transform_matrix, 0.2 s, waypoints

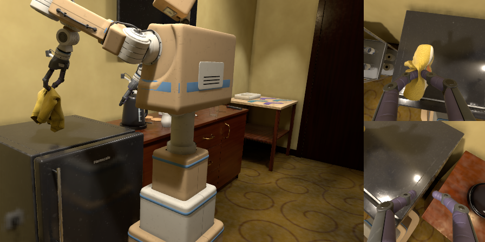R 479 -101 976, 44 30 -85, 56 -83 0, 33, tips 0 -25 146, 0 24 146. L 499 285 1076, 43 8 -90, 19 -98 0, 0, tips 0 0 144, 0 -17 145. Base. Camera -645 962 1232, 55 -81 -22, -82 -57 5
right matrix: 0.701 0.565 0.435 0.479 0.479 -0.825 0.299 -0.101 0.528 -0.002 -0.849 0.976; gripper: 0.033; thumb: 0.000 -0.025 0.146; index: 0.000 0.024 0.146
left matrix: 0.886 0.185 0.426 0.499 0.169 -0.983 0.076 0.285 0.433 0.004 -0.902 1.076; gripper: 0.000; thumb: 0.000 0.000 0.144; index: 0.000 -0.017 0.145
base: 0.000 0.000 0.000

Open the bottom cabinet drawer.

right matrix: 0.701 0.564 0.436 0.478 0.477 -0.826 0.302 -0.103 0.530 -0.004 -0.848 0.976; gripper: 0.032
left matrix: 0.885 0.185 0.427 0.499 0.167 -0.983 0.078 0.283 0.434 0.002 -0.901 1.077; thumb: 0.000 -0.023 0.128; index: 0.000 0.021 0.123
base: -0.008 -0.016 0.000
